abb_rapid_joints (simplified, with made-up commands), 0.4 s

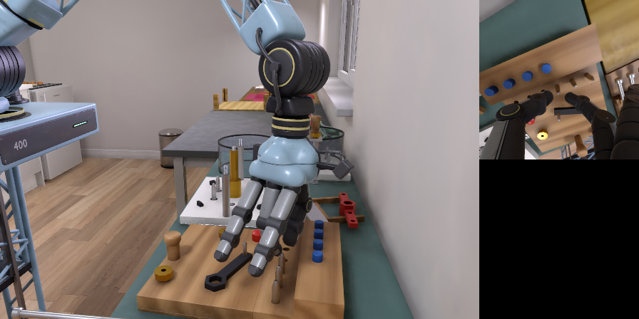R joints -14 44 -31 105 27 40 86, 697 -118 95, -4 -6 -100, -45 -89 7, 21, tips 0 -23 176, 30 122 159, 0 21 178, -30 123 159. Torso joints 528. Camera 731 -689 406, -18 94 -29, 98 18 -1
MoveAbsJ [-13.9,44.2,-30.7,104.8,27.3,40.2,85.9], v10, fine, tool0;
g_MoveTo 21.1;
Set_thumb [0.0,-23.3,176.1];
Set_index [30.3,122.2,159.3];
Set_middle [0.0,21.1,178.2];
Set_ring [-30.3,123.0,158.6];
Set_torso [527.8];

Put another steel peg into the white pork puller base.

MoveAbsJ [-13.2,46.1,-29.4,105.4,28.6,37.0,85.1], v80, fine, tool0;
g_MoveTo 9.6;
Set_thumb [0.0,-17.3,176.1];
Set_index [30.3,125.2,156.4];
Set_middle [0.0,16.0,178.2];
Set_ring [-30.3,125.5,156.1];
